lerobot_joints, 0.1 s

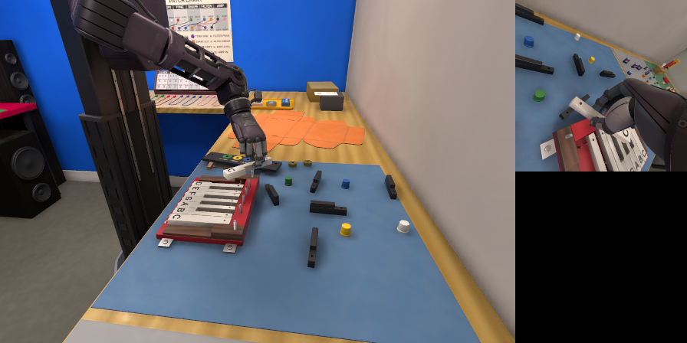R joints 88 41 -118 103 43 -74 117, 528 -199 93, 0 1 -100, 80 -60 0, 8, tips 13 28 104, 21 48 105, 5 49 105, -9 35 48, -18 34 44. Torso joints 713. Base. Camera 772 -749 374, -35 82 -46, 92 39 -2
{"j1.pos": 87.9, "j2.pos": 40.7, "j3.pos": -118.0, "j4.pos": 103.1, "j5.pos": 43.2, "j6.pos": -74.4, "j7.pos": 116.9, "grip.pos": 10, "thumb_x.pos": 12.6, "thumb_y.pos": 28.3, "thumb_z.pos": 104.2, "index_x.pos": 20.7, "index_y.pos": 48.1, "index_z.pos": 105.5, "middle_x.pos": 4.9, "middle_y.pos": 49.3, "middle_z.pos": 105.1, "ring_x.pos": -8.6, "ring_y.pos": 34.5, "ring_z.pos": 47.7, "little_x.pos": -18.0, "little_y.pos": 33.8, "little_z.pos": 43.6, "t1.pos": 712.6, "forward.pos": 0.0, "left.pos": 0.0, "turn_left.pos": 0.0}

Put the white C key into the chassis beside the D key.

{"j1.pos": 91.1, "j2.pos": 37.9, "j3.pos": -122.9, "j4.pos": 105.7, "j5.pos": 48.4, "j6.pos": -80.1, "j7.pos": 129.6, "grip.pos": 0, "thumb_x.pos": 14.5, "thumb_y.pos": 43.4, "thumb_z.pos": 98.8, "index_x.pos": 18.4, "index_y.pos": 39.9, "index_z.pos": 102.5, "middle_x.pos": 4.5, "middle_y.pos": 42.5, "middle_z.pos": 102.1, "ring_x.pos": -8.3, "ring_y.pos": 34.2, "ring_z.pos": 48.2, "little_x.pos": -17.7, "little_y.pos": 33.8, "little_z.pos": 43.6, "t1.pos": 711.9, "forward.pos": 0.2, "left.pos": -0.2, "turn_left.pos": 0.0}
